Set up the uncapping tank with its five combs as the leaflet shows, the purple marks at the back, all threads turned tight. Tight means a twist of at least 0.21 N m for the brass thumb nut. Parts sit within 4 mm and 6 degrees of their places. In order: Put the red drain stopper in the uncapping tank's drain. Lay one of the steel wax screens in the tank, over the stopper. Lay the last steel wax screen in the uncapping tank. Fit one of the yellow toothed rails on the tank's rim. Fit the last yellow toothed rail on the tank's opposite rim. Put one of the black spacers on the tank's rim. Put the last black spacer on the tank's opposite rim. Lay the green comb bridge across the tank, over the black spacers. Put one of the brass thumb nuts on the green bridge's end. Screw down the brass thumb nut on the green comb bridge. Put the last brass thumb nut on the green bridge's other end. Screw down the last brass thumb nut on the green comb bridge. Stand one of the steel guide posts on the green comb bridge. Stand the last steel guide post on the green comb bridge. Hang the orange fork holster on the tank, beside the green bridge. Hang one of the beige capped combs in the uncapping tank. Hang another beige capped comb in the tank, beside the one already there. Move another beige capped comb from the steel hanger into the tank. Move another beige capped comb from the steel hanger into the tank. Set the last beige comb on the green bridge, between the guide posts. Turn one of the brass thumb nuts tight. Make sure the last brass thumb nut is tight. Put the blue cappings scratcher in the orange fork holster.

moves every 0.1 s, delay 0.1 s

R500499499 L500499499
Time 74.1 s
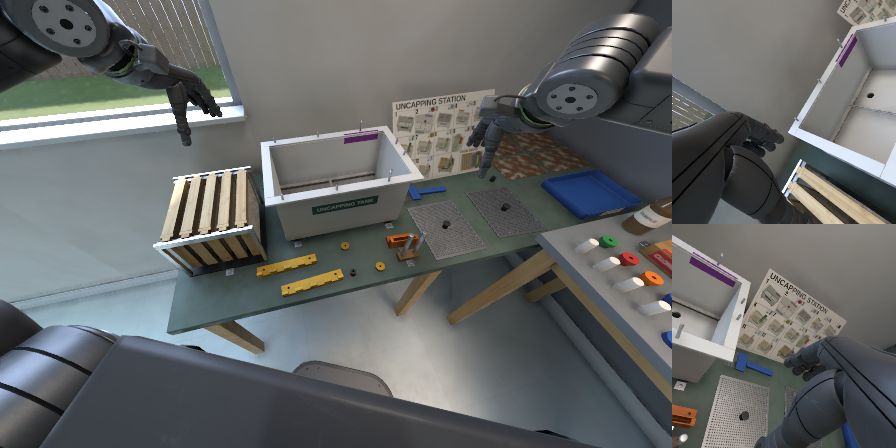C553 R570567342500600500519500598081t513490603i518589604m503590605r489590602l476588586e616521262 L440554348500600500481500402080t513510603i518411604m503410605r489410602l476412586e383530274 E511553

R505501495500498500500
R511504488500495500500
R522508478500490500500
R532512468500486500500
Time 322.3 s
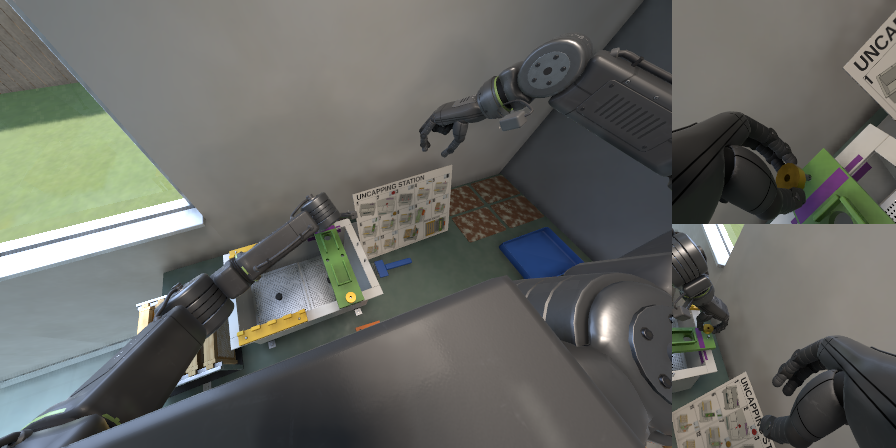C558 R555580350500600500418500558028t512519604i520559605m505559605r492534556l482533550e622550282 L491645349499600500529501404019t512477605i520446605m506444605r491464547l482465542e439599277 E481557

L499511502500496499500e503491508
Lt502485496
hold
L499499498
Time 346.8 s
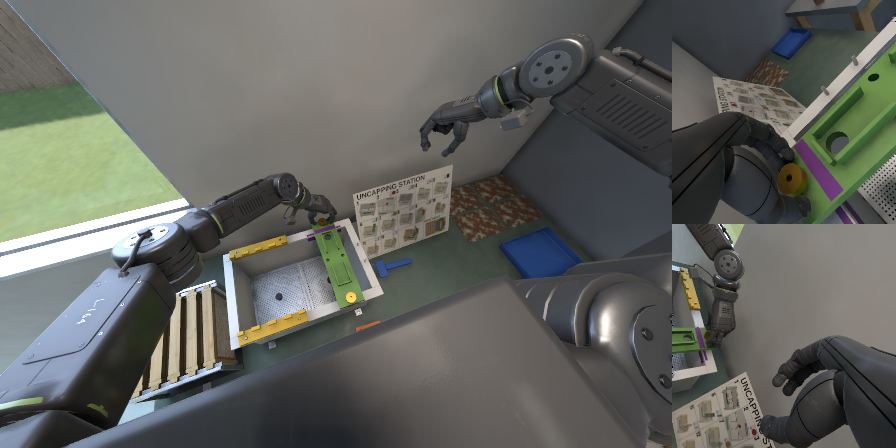C558 R555580350500600500418500558028t512519604i520559605m505559605r492534556l482533550e622550281 L490650349500600500403500476035t513485604i520437606m505437605r492466554l482467548e431582285 E481557

L513478475500496500500t501488498i499506499m500506498r500500501l501500501
L521480461500493500500t500498500i500502500m500503500r500500501l500500501
L527483450500491500500t500492499i499505499m500504499r500501500l501500500e476480499
L530486445500491499500t499503501i500499500m500499501
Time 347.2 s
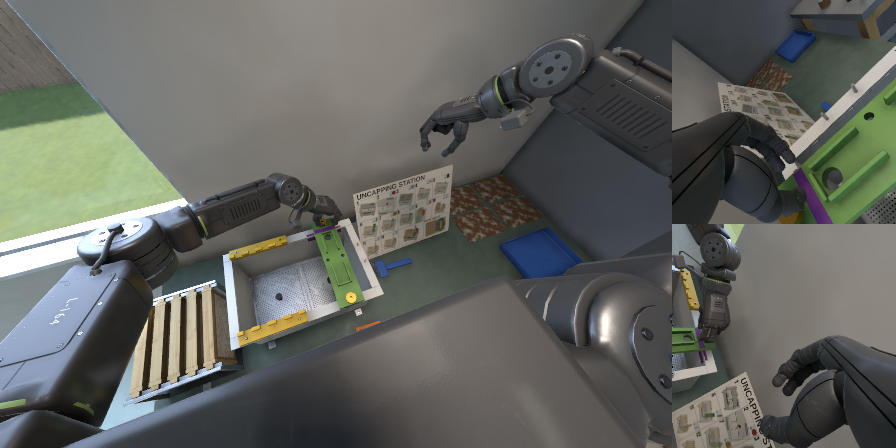C558 R555580350500600500418500558028t512519604i520559605m505559605r492534556l482533550e622550281 L497643339499600501405500469024t513478604i520442605m505441605r492466555l482467550e422577285 E481557

L532488443499490499500
L532491443499490499500
L532494443499490500500
L532497444499490499500
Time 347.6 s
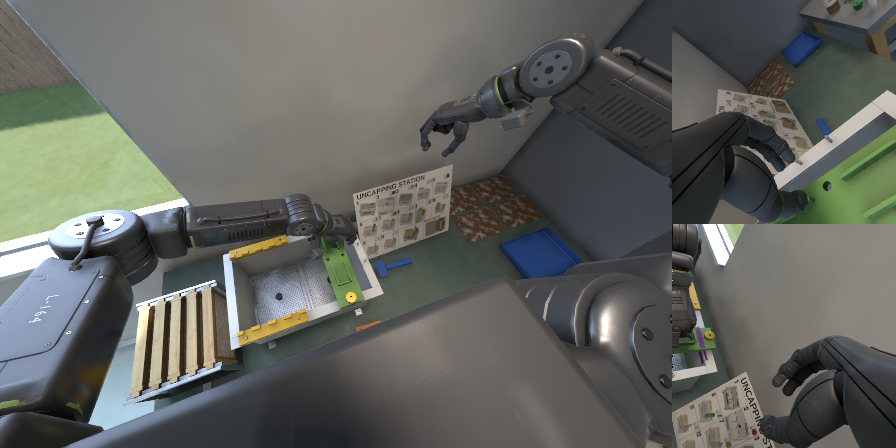C558 R555580350500600500418500558028t512519604i520559605m505559605r492534556l482533550e622550281 L508640319499600501409500458027t512480604i520441605m505440605r492467555l483467550e420575284 E481557

L532499444499490499500
L531504445500489499500
L531508446500489500500
L531516448500489500500e529539486
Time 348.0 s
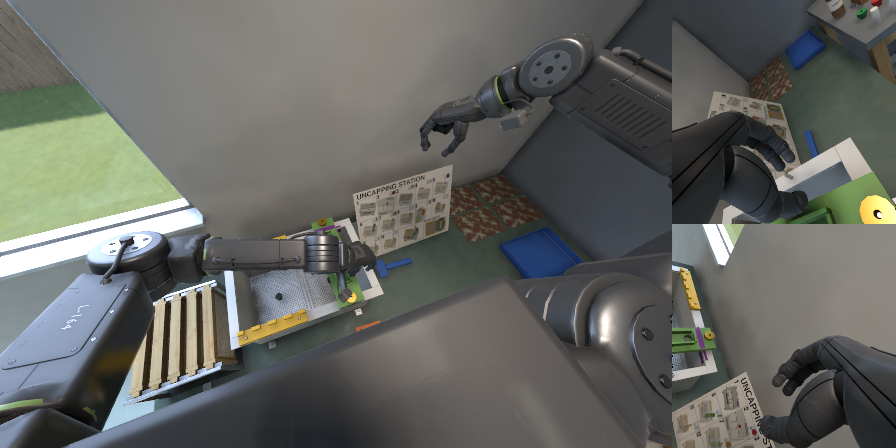C558 R555580350500600500418500558028t512519604i520559605m505559605r492534556l482533550e622550282 L520641299500600500416500446027t512481604i520441605m505440605r492467555l483467550e426588281 E481557

L529524450500489500500e532539483
L526533453500489500500e531540477
L524539457500489499500e530540472
L522544460500490499500
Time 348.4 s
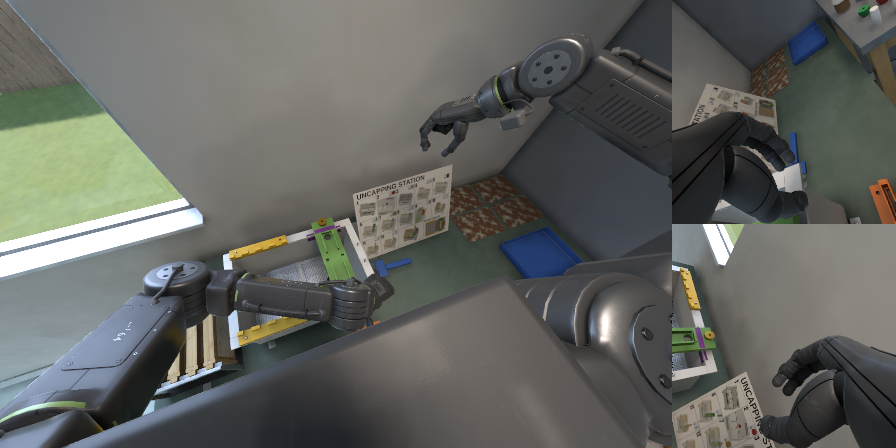C558 R555580350500600500418500558028t512519604i520559605m505559605r492534556l482533550e621550282 L530652283500600500424500435027t512481604i520441605m505440605r492467555l483467550e437602273 E481557

L521546462500490500500e528541458
L520546464500491500500e526541450
L518544465500491500500e524540441
L513538473501493500500e518531445
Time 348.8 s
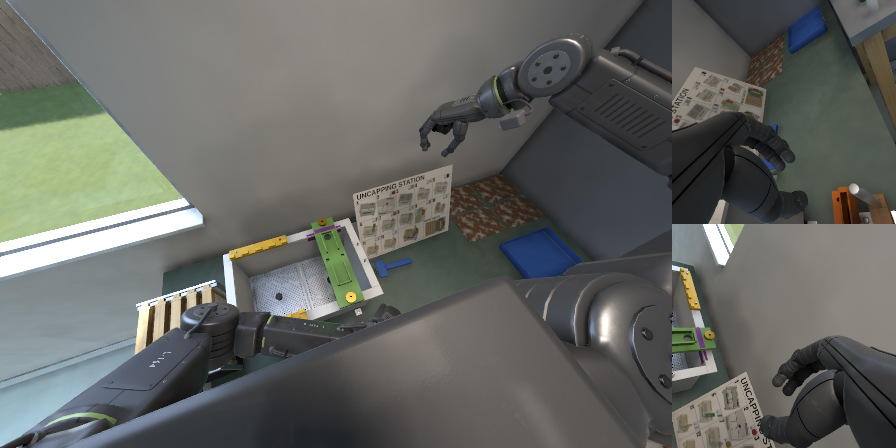C558 R555580350500600500418500558028t512519604i520559605m505559605r492534556l482533550e621550282 L538668270500600499432500426027t512481604i520441605m505440605r492467555l483467550e446617257 E481557

L507531484e512519461
L502520494
L499510498
hold
